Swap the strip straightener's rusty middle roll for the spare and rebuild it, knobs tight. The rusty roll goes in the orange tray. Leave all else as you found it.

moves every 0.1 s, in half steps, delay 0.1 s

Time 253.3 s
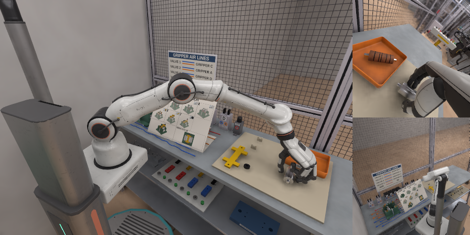C527 R626649401492600506579510440050t522531677i533602678m509602678r486557594l470555584e503552414

Rt500503500i500499500m500498500
Rt500505500i500497500m500495500
hold
Rt500504500i500497500m500495500
Rt500504500i500497500m500495500
Ri500497500m500495500
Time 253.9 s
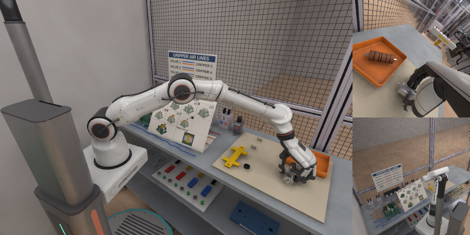C527 R626649401492600506579510440041t522536677i533599677m509597678r486557594l470555584e503552414

Rt499504500i500497500m500499500
Rt499504500i500497501m500501500
Rt500499500i500497501
Rt500501500i500501500m500498500
Rt501518495i499493497m500490497r500500498l500500498
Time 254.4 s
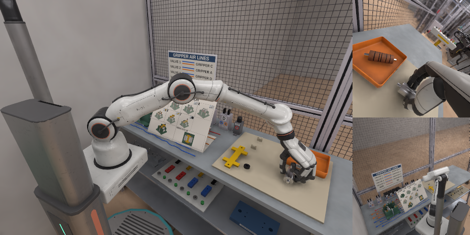C527 R626649401492600506579510440036t521539677i533596679m509596678r486557594l470555584e503552414

Rt503536488i498484495m499482493r500500496l501501496
Rt505546481i497478493m499477490r500500496
Rr500500496l501501496
Rt505544482i498478493m499477490r500500496l501501497
Rr500500496l501501497
